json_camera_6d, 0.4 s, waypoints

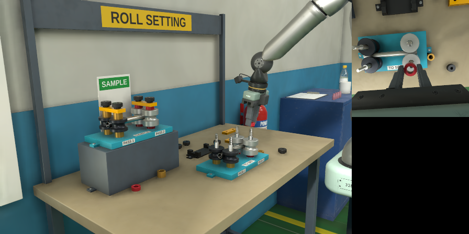R 283 18 1179, -10 95 31, 67 -17 72, 29. Base. Camera 1272, -3 -98 -20
{"arm": {"position": [0.283, 0.018, 1.179], "rotation": [-0.737, -0.278, 0.616, 0.669, -0.169, 0.724], "gripper": 0.029}, "base": [0.000, 0.000, 0.000]}

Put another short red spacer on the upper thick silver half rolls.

{"arm": {"position": [0.284, 0.021, 1.180], "rotation": [-0.737, -0.278, 0.616, 0.669, -0.171, 0.723], "gripper": 0.001}, "base": [0.000, 0.000, 0.000]}
